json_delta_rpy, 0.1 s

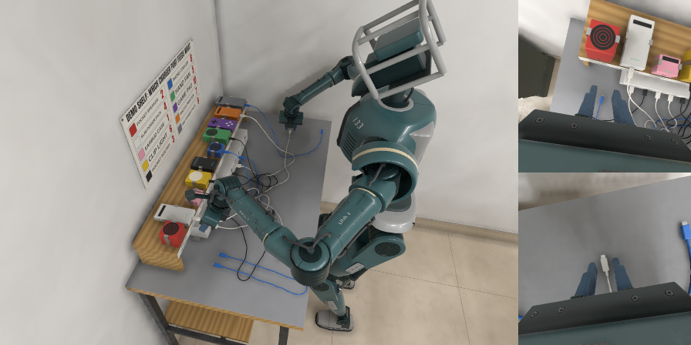R 377 -441 36, 4 -41 -91, -100 -8 0, 29. L 534 322 204, 43 0 -90, 0 -100 0, 28. Base. Camera 218 894 1060, 17 -69 -71, -97 -23 -1

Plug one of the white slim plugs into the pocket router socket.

{"right": {"position": {"x": 0.7, "y": 1.3, "z": -5.0}, "rotation": {"roll": 0.0, "pitch": 0.0, "yaw": 0.5}}}
